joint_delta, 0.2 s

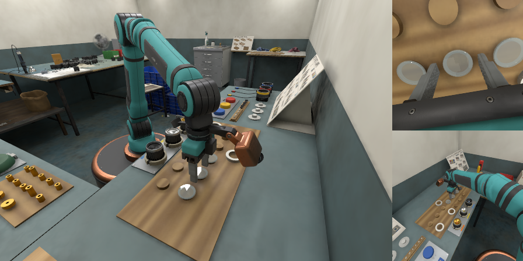R joints 51 16 93 0 70 -32, 532 -578 24, 0 0 -100, 32 95 0, 64. Camera 586 -986 391, -13 86 -49, 99 14 -2

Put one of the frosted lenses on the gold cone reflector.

R500500500500501500475
